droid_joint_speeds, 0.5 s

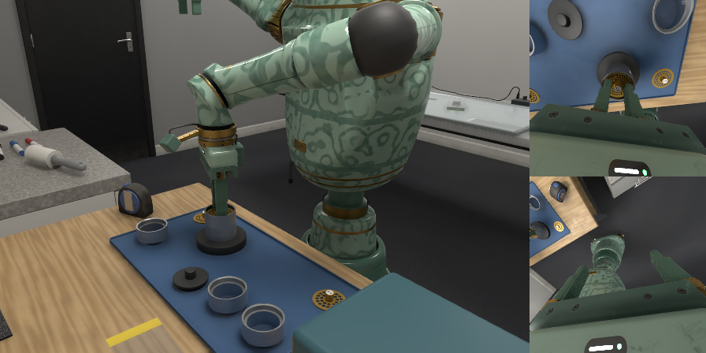R joints 137 48 -92 111 -103 135 -162, 353 -212 415, -1 0 -100, 0 -100 0, 110. L joints 100 46 -112 110 111 -85 81, 440 215 82, 0 0 -100, -13 -99 0, 23. Torso joints 356. Base. Camera 670 907 426, -39 -84 -37, -91 42 0

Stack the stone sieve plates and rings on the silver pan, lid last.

[0.00, 0.00, 0.00, 0.00, 0.00, 0.00, 0.00, 0.00, 0.08, 0.06, 0.02, 0.02, 0.11, -0.08, -0.07, 0.79, 0.000, 0.000, 0.000, 0.000]
